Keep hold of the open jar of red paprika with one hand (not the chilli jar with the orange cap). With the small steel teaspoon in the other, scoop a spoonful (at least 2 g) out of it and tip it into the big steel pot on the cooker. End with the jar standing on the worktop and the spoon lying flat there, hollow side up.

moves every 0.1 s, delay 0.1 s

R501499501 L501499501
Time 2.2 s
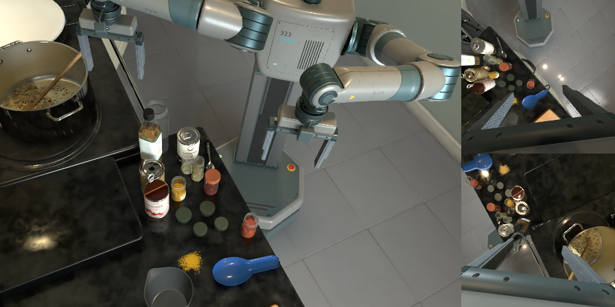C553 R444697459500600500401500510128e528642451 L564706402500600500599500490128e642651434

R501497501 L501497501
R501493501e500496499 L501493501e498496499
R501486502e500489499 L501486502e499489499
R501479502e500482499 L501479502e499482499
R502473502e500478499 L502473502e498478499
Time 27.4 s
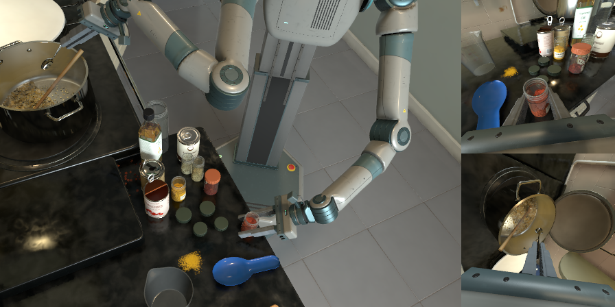C553 R402701487422562499444429457008e520677437 L542786392416555500500500600046e655731454

hold
hold
hold
hold
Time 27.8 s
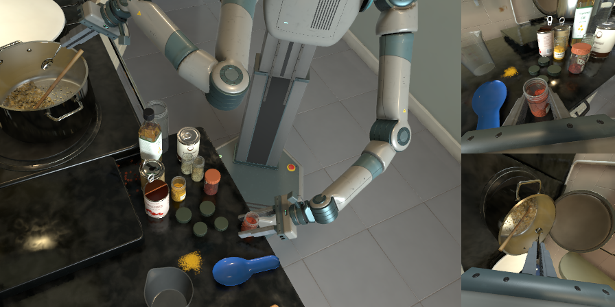C553 R402701487422562499444429457008e520677437 L542786392416555500500500600046e655731454

hold
hold
L501498501
hold
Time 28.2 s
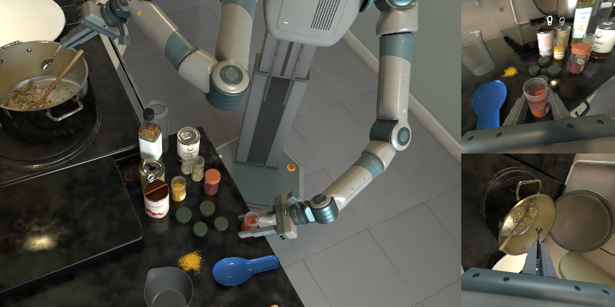C553 R402701487422562499444429457008e520677437 L542786392416555500500500600046e655731454

hold
hold
hold
hold
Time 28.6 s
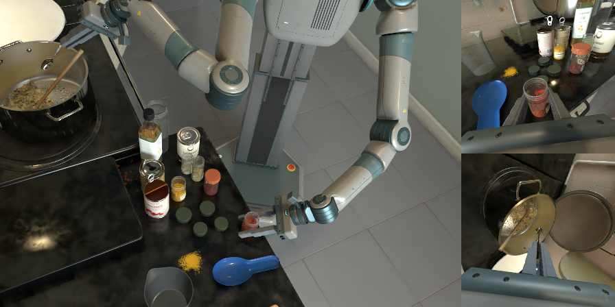C553 R402701487422562499444429457008e520677437 L542786392416555500500500600046e655731454

hold
hold
hold
hold
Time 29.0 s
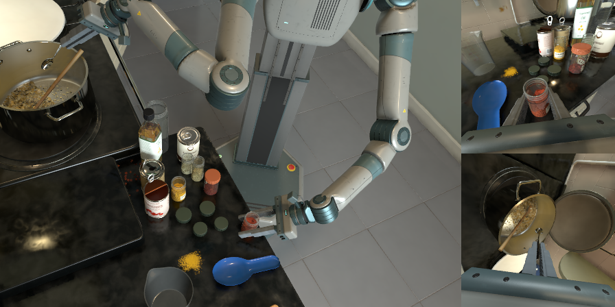C553 R402701487422562499444429457008e520677437 L542786392416555500500500600046e655731454

hold
R509497496496502495500 L501499501
R518497489492506490500e512458494 L501500501
R530495481486510484500
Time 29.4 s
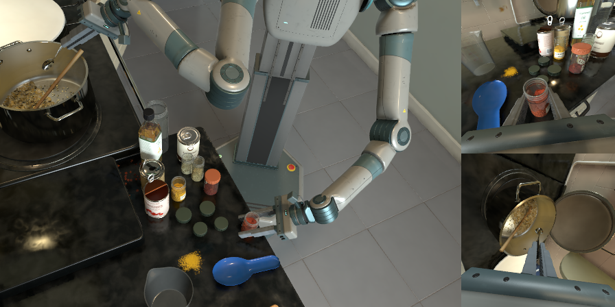C553 R404701486424564499441430460008e520676437 L542786392416555500500500600046e655731454

R539494476483512480500 L501500502500500500539
R544493472480513477500
R545493470480514476500
R544493470480514476500
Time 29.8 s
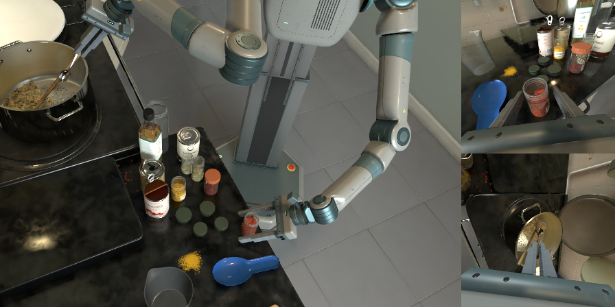C553 R419699476444582492419443488008e527646435 L542787392416555500500500600085e655731454

R544493470480514476500 L502498501
R545494470479514476500 L506495501
R547495470479514475500 L512490501
R548497472479514475500e503461511 L520484501
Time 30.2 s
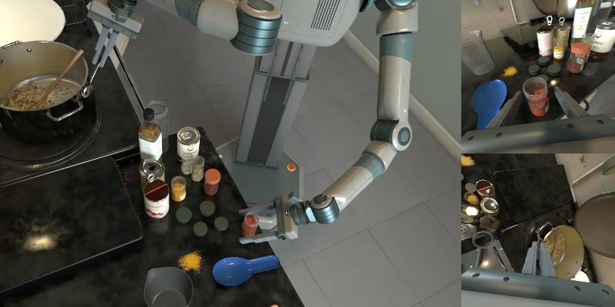C553 R435697464467592478406470515008e531628439 L544785392416555500500500600085e657731454

R549500474480513476500e502466511 L526479501
R552504475480511476500 L529476501
R555508476482508476500 L529475502
R561516479488498478500 L527474502
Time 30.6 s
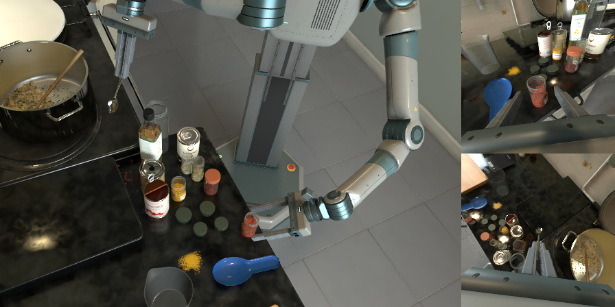C553 R453699454490590458406504532008e531617442 L553778392416555499499500600085e668728454

R566523483493488481500 L526472502
R569531489496482484500e510511496 L525467501
R569536494497481486500e506507498 L524462501
R567539498498481486500e502506498 L522458501
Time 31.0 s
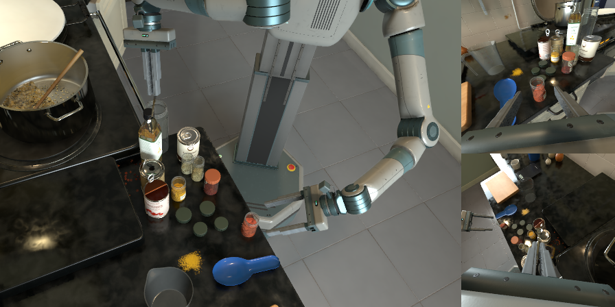C553 R474707449513587453405524518008e533618442 L562769392417555499499500600085e676725454

R566540500498482487500e498505499 L519457502
R565540501498482487500e497509497 L515462502
R564541501497482487500e500520493 L511470502
R563543503497481486500e501534489 L507482501
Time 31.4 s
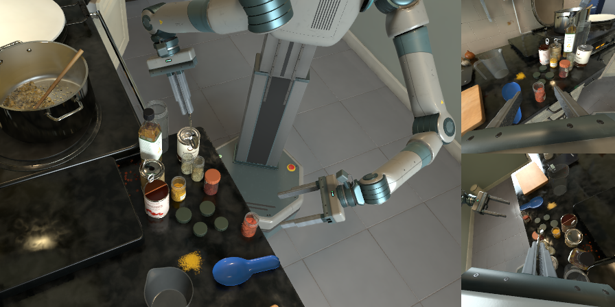C553 R501724448540581457409542493008e533622441 L569753392416555499499500600085e686718453

R559544505497481486500
R548545509498485491500 L500497501
R534547513497490498500
R519548517497495506500
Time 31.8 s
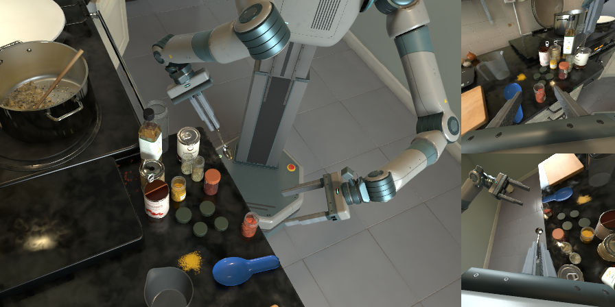C553 R518738450557574464418552476008e534634438 L569751392416555500499500600085e687717452

R508548521497498511500
R498547523497500514500 L500499502
R492547525497501515500
R489547525496502515500
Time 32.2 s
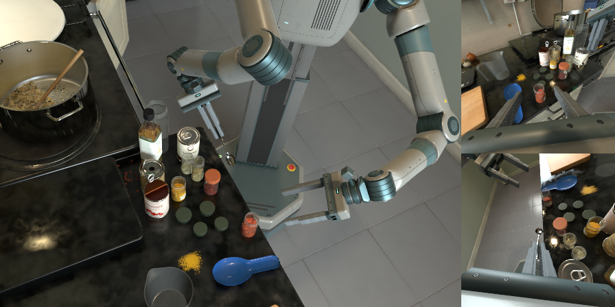C553 R521756457548579462413540472008e539651436 L569751392416555500500500600085e687717452

R488546525496502515500
R489541522497501514500
R491536518497501512500
R493531513498501510500
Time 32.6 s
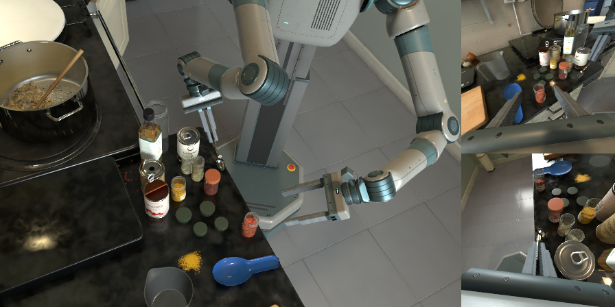C553 R517773465531585458406521472008e542674438 L569751392416555500500500600085e686717452

R495529510498501508500
R495528508498501507500
R496527507498501507500e512525509
R497523505e512520508
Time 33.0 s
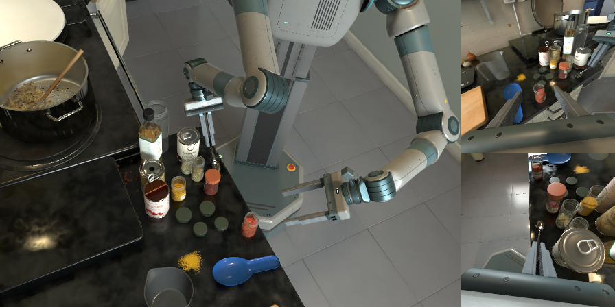C553 R515783468524586455405512473008e544682440 L570751392416555500500500600085e686717452

R498518504e509516507
R499513502
R499510502
R499506501
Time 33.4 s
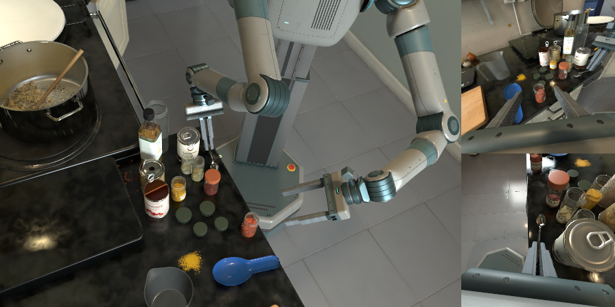C553 R515789469521587454404509473008e547689443 L570751392416555500500500600085e686717452

hold
hold
R500499501
hold
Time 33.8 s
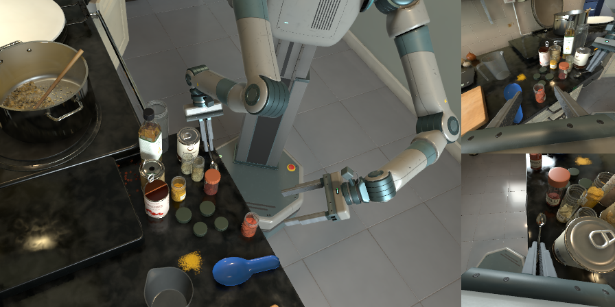C553 R515790469521587454404509473008e547690443 L569751392416555500500500600085e686717452

hold
hold
R498499501
R498500500 L498499502
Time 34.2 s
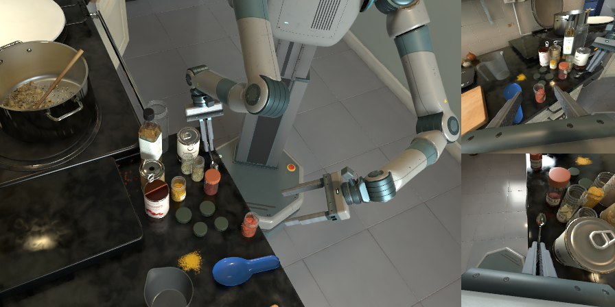C553 R515790469521587455404509473008e547690443 L569751392416555500500500600085e686717452

hold
R499500501
L499499501
hold
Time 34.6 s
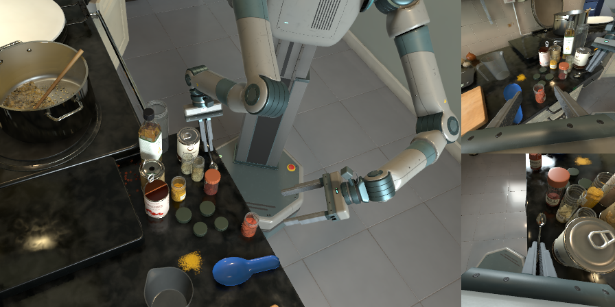C553 R515790468521587454404509473008e547690443 L569751392416555500500500600085e686717452

hold
hold
hold
hold
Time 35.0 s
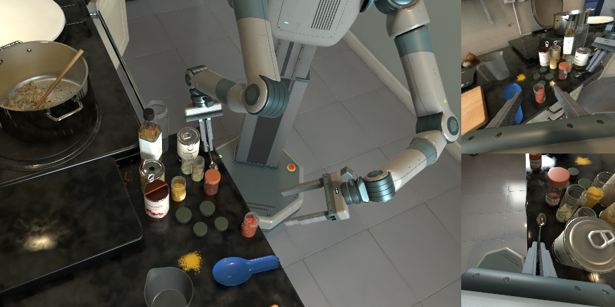C553 R515790468521587455404509473008e547690443 L569751392416555500500500600085e686717452

hold
hold
hold
hold
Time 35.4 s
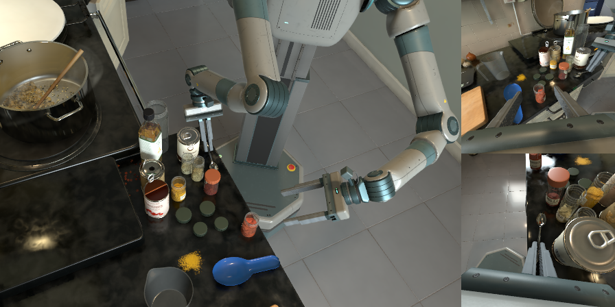C553 R515790468521587455404509473008e547690443 L569751392416555500500500600085e686717452

hold
hold
hold
hold
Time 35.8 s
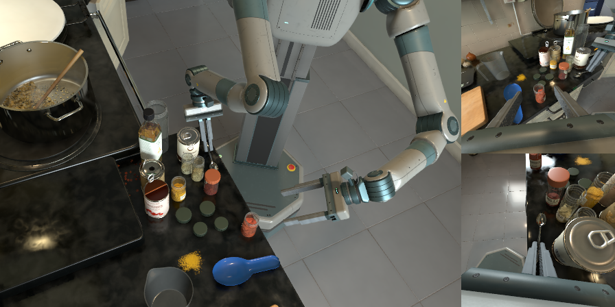C553 R515790468521587455404509473008e547690443 L569751392416555500500500600085e686717452

hold
hold
hold
hold
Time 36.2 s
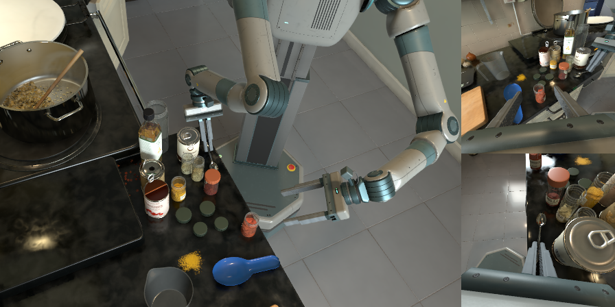C553 R515790468521587455404509473008e547690443 L569751392416555500500500600085e686717452

hold
hold
hold
hold
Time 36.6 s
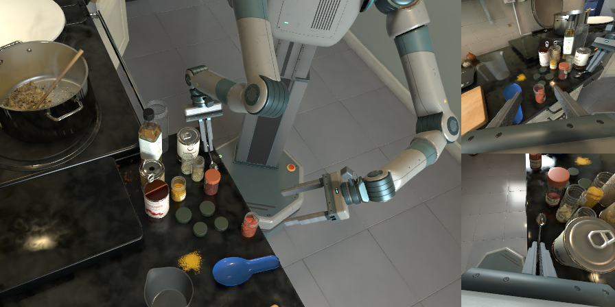C553 R515790468521587455404509473008e547690443 L569751392416555500500500600085e686717452

hold
hold
hold
hold
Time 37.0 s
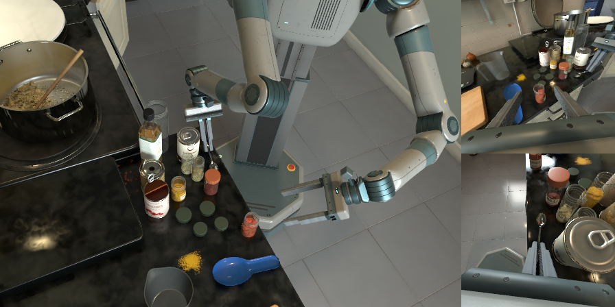C553 R515790468521587455404509473008e547690443 L569751392416555500500500600085e686717452

R499499501500500500513
hold
hold
hold
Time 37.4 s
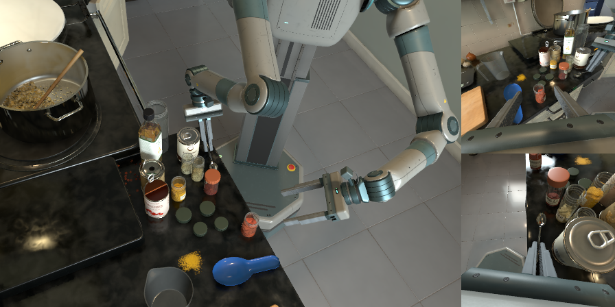C553 R514790468521587455404509473008e547690443 L569751392416555500500500600085e686717452

hold
hold
hold
hold
